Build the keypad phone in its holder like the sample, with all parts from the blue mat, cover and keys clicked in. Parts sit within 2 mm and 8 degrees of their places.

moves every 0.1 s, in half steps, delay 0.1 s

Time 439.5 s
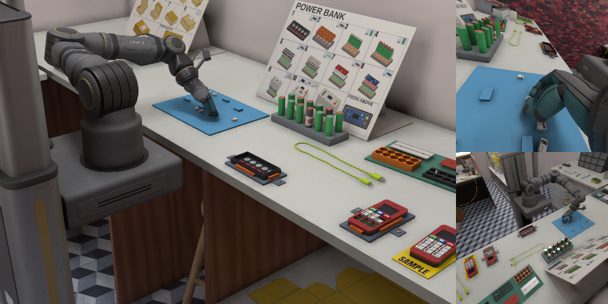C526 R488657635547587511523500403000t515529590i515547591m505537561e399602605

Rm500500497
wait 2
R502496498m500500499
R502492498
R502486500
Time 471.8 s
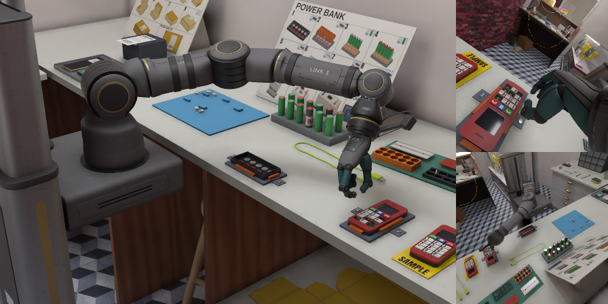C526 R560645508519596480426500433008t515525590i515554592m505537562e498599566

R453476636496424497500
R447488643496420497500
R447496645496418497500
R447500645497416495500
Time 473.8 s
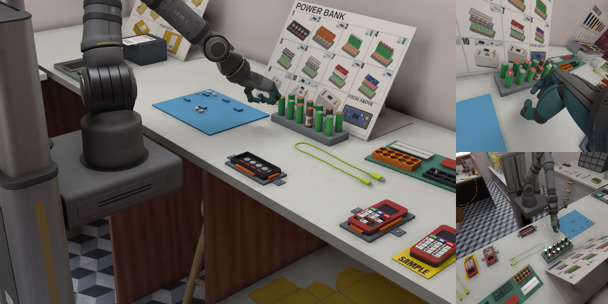C526 R518642618508592539598500480008t515525590i515554592m505537562e431550583

R447492611508430499500
R453490600508436499500
R454488594506440501500
R452492591506440503500
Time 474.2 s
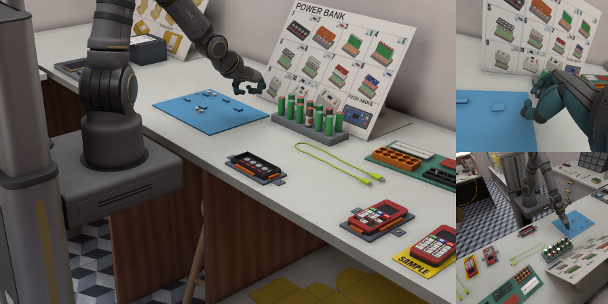C526 R509642635493591542599500517008t515525590i515554592m505537562e443546573

R450494591506440503500
R447496599506436503500
R441496610505430505500
R435498621507424505500
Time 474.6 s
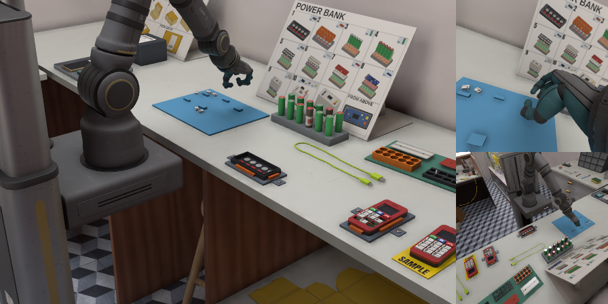C526 R500642650479590538588500548008t515525590i515554592m505537562e455547568

R432504624507420507500
R437512619509424506500
R448526605507434505500
R460538582505448505500e597622529
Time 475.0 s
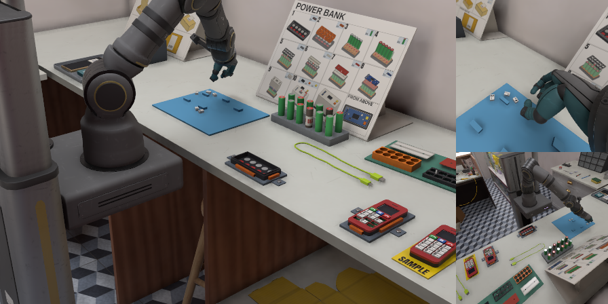C526 R488643668463589527560501580008t515525590i515554592m505537562e475559568

R472548556503464505500e568604528
R484548532501478504500e545578520
R493540515e524548514
R499528506e511526508
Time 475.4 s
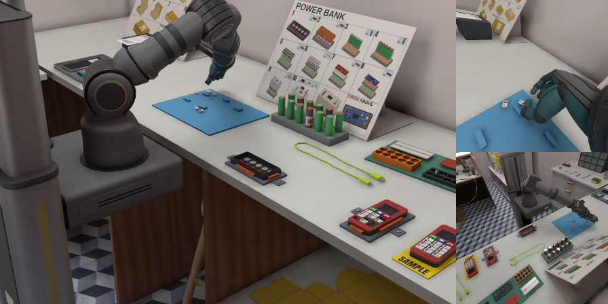C526 R483650677457588520543500590008t515525590i515554592m505537562e488575572

Re506514503
hold
hold
hold
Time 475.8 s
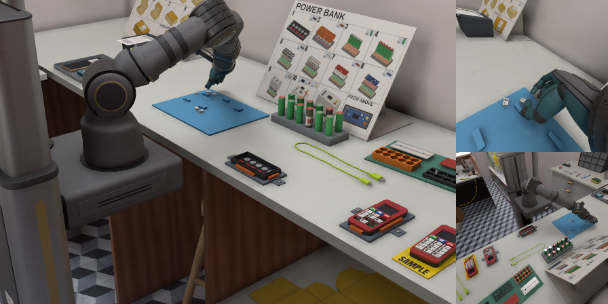C526 R483652678456588520542500591008t515525590i515554592m505537562e489578573

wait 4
R496504501502500500500
R491510507
R488516508
R490518509
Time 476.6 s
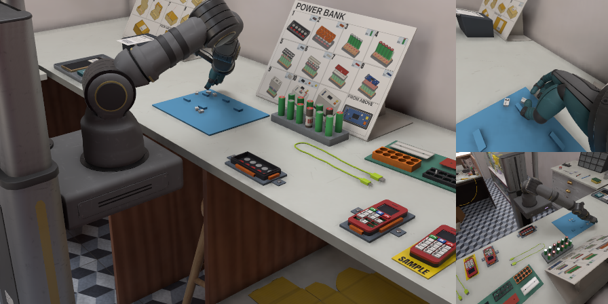C526 R482653678456587520542500591008t515525590i515554592m505537562e489579573

R495518505
R497516504
R500512502
R500508500
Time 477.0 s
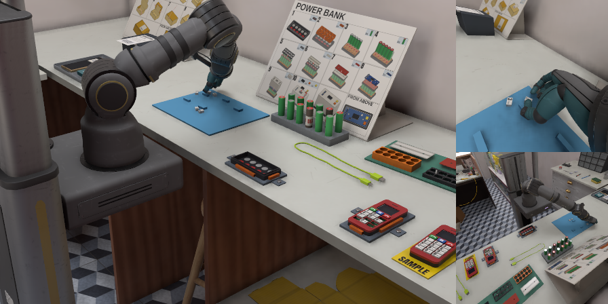C526 R481656679456587521542500591008t515525590i515554592m505537562e489580575

hold
hold
hold
Rt499505500i500495500
hold
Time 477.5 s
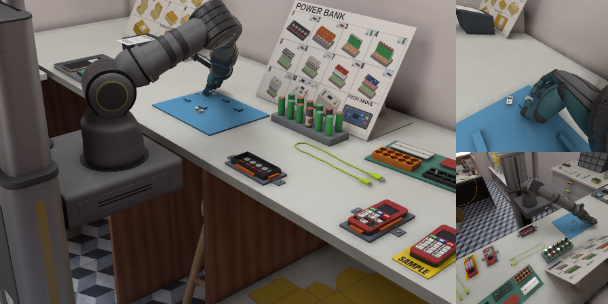C526 R481657679456587521542500591008t515525590i515554592m505537562e489580576

Rt500504500i500495500
Ri501494500
Rt501502500
Rt500502500i501494499
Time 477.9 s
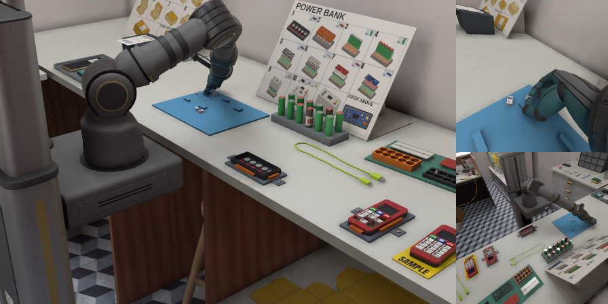C526 R481657679456587521542500591000t515530590i516548593m505537562e489580576

Rt500500499i500498498
Rt500501498i500498497m500500498
Ri500498498m500500497
Rt500504499i500497499
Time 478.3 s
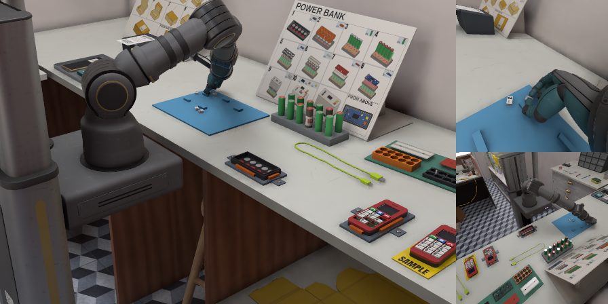C526 R481657679456587521542500591001t515528590i516547592m505537561e489580576

Rm500500497
hold
hold
R500496500
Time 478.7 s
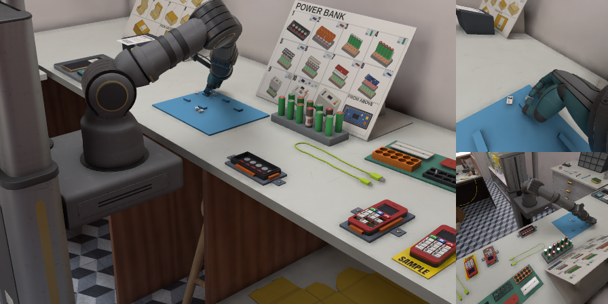C526 R481657679456587521542500591000t514529591i515547592m505537558e489580576

R500492500
R500486500
R500480498
R502468498
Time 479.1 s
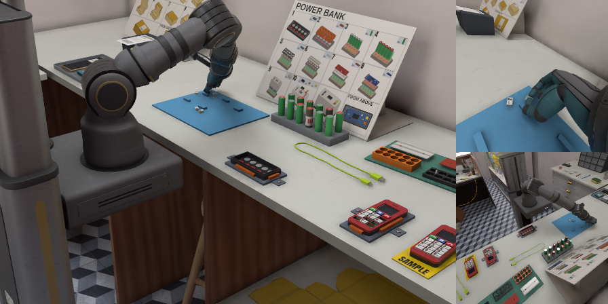C526 R481656679456587521542500591000t514529591i515547592m505537557e489580576

R502454498
R503442492500502500500
R509434485500508500500
R520432467498518500500
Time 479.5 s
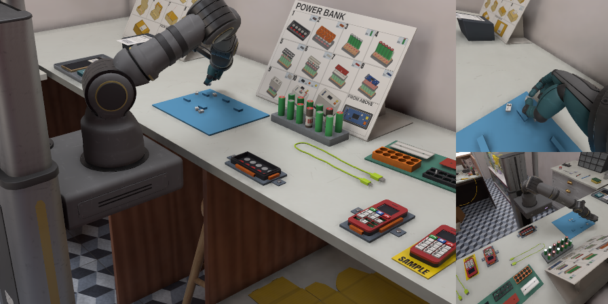C526 R481649679456587521542499591000t514529591i515547592m505537557e488577574

R531432446498532502500
R546438419495546503500
R556448396493560505500
R567466381491568507500
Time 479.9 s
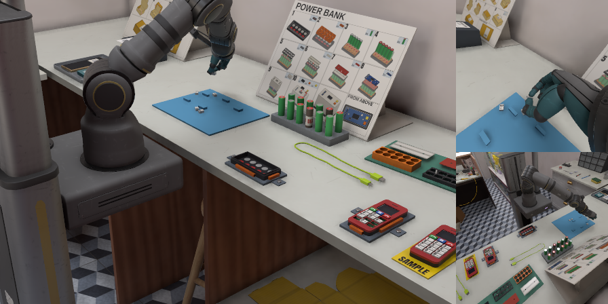C526 R486639671460587527557501582000t514529591i515547592m505537557e482565568

R570480374491574507500
R573492370490576510500
R573496368490576512500
R573498368489576514500
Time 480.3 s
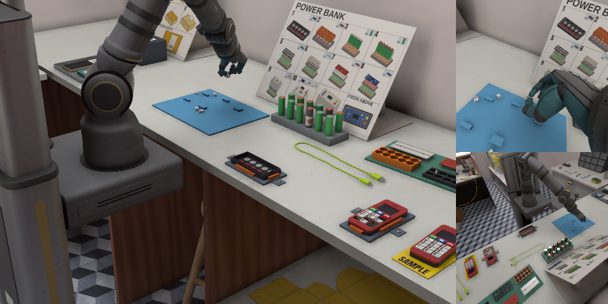C526 R497636652468587537584507554000t514529591i515547592m505537557e466550560

R573500368491574515500
R569500368493574517500
R569500366495576517500
R567500365497576518500
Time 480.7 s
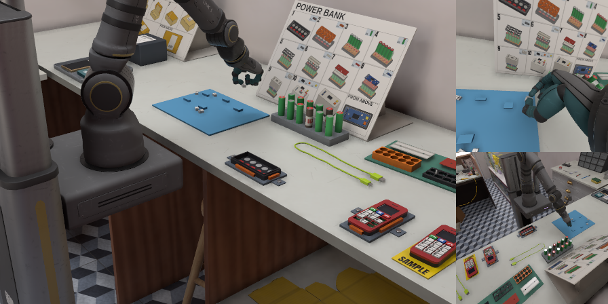C526 R508636632477587545597516518000t514529591i515547592m505537557e454545558

R565500365497576516500
R563500365500576514500
R561500364500576512500
R560500364500578510500
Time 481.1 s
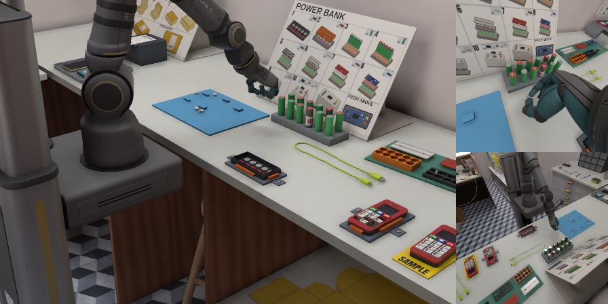C526 R519636612490585551594525478000t514529591i515547592m505537557e447543556

R558502364501578508500
R558502364499578506500
R556502363497578504500
R556500363496580501500
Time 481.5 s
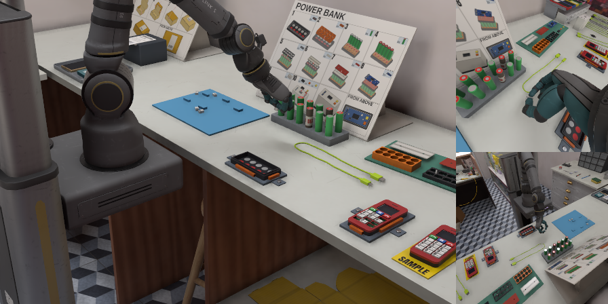C526 R528636592507585553577529443000t514529591i515547592m505537557e446543554

R553500365494580501500
R551500365492582499500
R551500365490582498500
R549500364488582500500
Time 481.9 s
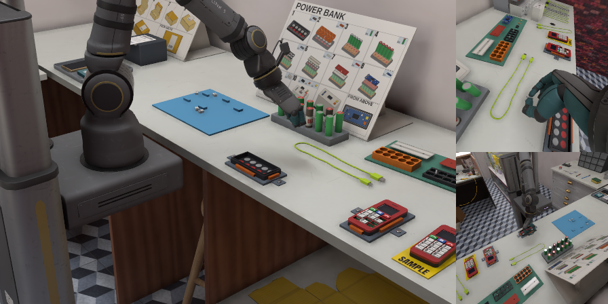C526 R536636571527586543546528416000t514529591i515547592m505537557e448543554

R549500364488582500500
R547500364488582502500e566522493
R547502364486582502500
R547502364487582504500
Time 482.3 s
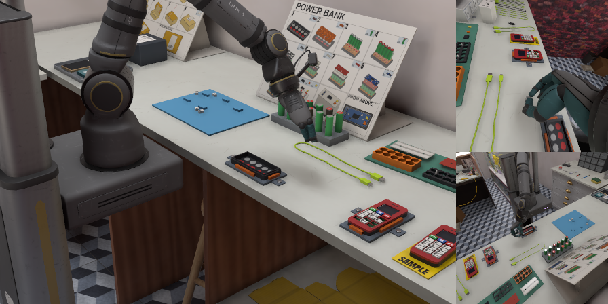C526 R544636549542588523505523403000t514529591i515547592m505537557e456545553

R545502366487582504500
R545500366489582504500
R543500365491580505500
R543506367493580505500
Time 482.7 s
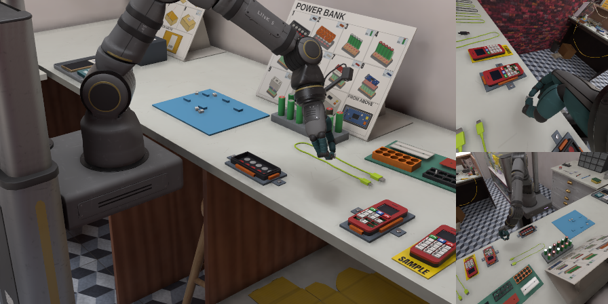C526 R551636527544590499462517409000t514529591i515547592m505537557e468551552

R542514371495576505500
R537528387497568504500e588592460
R530540406500556502500
R522550433500540500500
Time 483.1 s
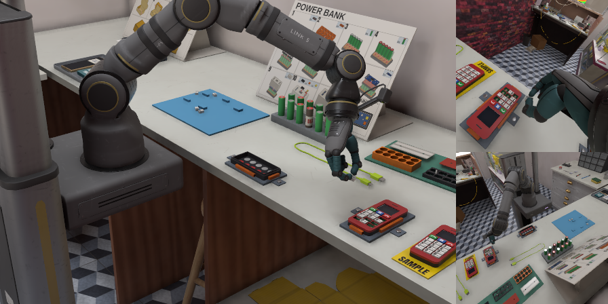C526 R558639507537591480429514431000t514529591i515547592m505537557e483563548

R514558456500526500500
R508560477
R504556489
R501540496
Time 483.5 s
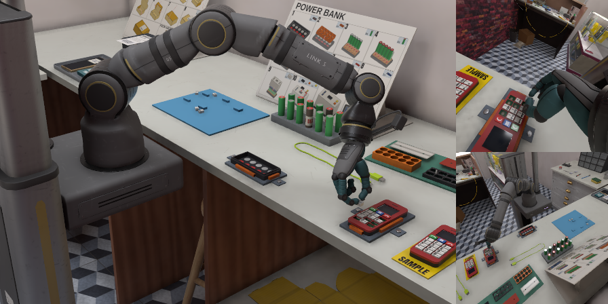C526 R560647500533591475420513442000t514529591i515547592m505537557e491574543

hold
hold
hold
hold
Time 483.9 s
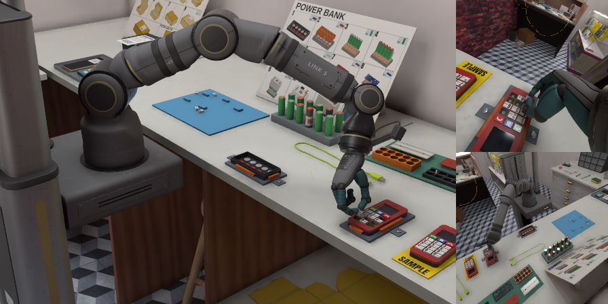C526 R560651499533591475420514442000t514529591i515547592m505537557e493577543

hold
R500504502498500498500
R500508502
hold
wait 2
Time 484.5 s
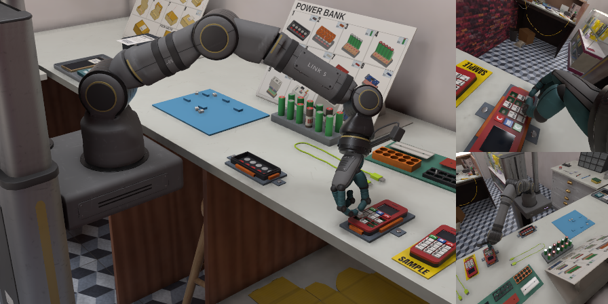C526 R560652500534590474420514442000t514529591i515547592m505537557e493577543

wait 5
R500502502
R498504502500502500500
R498506502
R498506502
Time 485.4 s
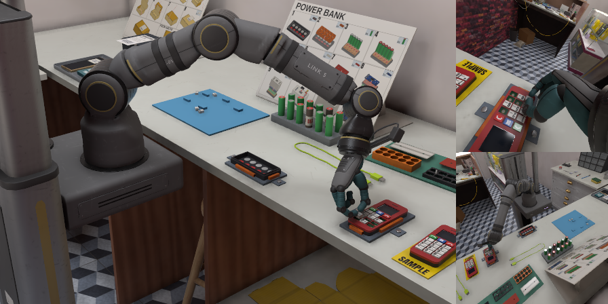C526 R559653500534590474420514442000t514529591i515547592m505537557e493577543

R500506502
hold
R500502500
R500500498
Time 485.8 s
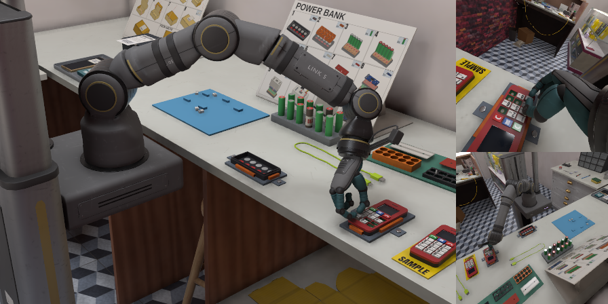C526 R559654500534590474419514443000t514529591i515547592m505537557e493577543

R501500496496500497500
R498502498491500494500
R498502500481500495500
R500502502470502497500
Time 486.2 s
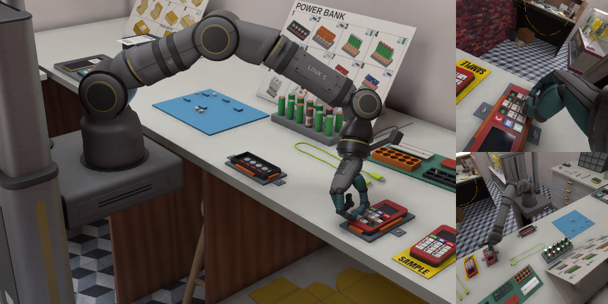C526 R559654499535590473419514442000t514529591i515547592m505537557e493577544

R499502504465502502500
R501502504467502505500
R501500504475500504500
R501502504484500501500
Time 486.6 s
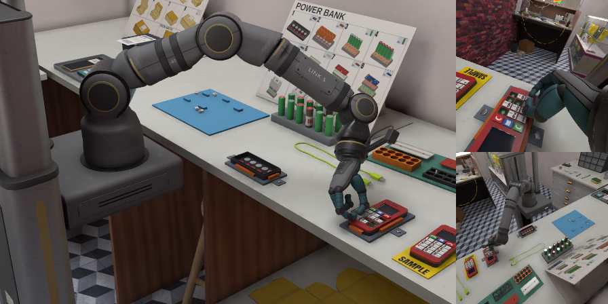C526 R559654499535584459419505441000t514529591i515546592m505537557e494579549

hold
hold
hold
hold
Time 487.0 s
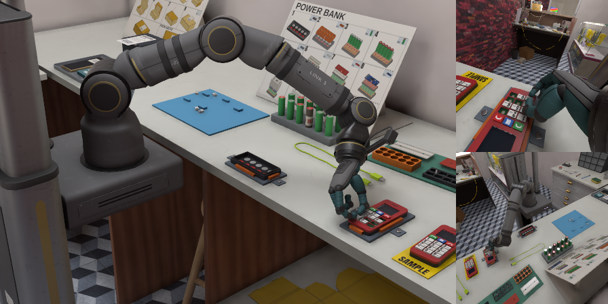C526 R559654500535581453419500441000t514529591i515546592m505537557e495581551

hold
hold
Rt501503498i501498499
Rt500501500i500499500
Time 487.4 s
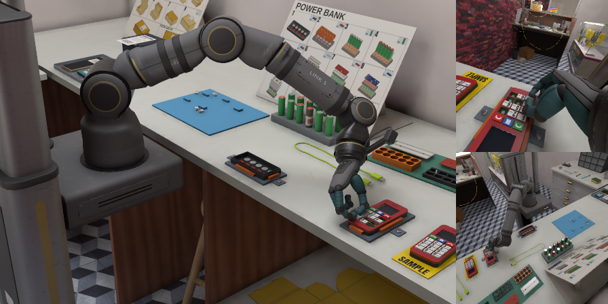C526 R559654500535581453419500441000t515529591i515547592m505537557e495581551

Rt500499500i500501500
Rt500498500
Rt500497500i500502499
Rt500496500i500503500
